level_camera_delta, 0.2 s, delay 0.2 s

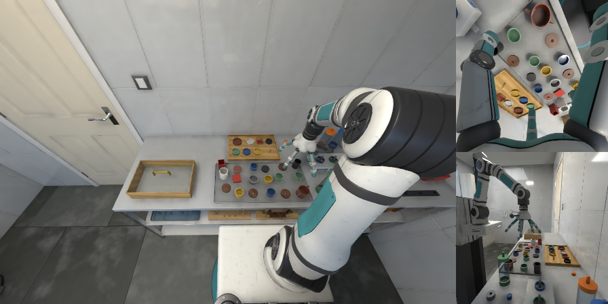R 347 605 467, 0 100 0, -100 0 -1, 158, tips 0 -90 147, 113 -37 129, 53 73 147, -53 73 147, -113 -37 129. Base. Camera 841, 0 77 64, 100 0 0

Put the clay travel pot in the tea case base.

R499514500500500500500t500500500i500500500l500500500 B500500500
